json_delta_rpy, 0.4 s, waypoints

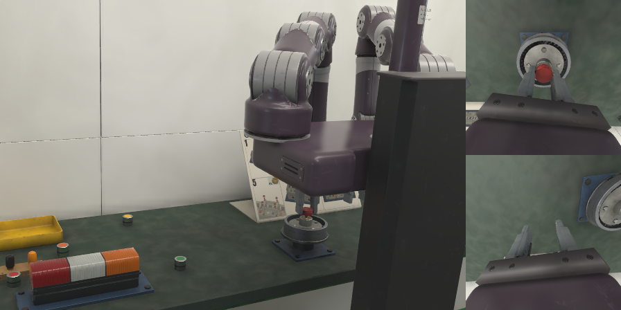R 342 -278 133, 0 0 -100, -7 100 0, 49. L 334 -101 121, -2 -1 -100, 18 98 -1, 33. Base. Camera -812 741 638, 86 -45 -26, -45 -89 6

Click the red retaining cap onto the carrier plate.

{"right": {"position": {"x": -0.1, "y": -0.1, "z": -0.1}, "rotation": {"roll": 0.0, "pitch": -0.3, "yaw": 0.0}}, "left": {"position": {"x": -0.5, "y": -0.3, "z": -7.1}, "rotation": {"roll": 0.1, "pitch": -0.3, "yaw": -0.3}, "grip": 0.24}, "base": {"forward": -0.3, "left": 0.4, "turn_left": 0.0}}
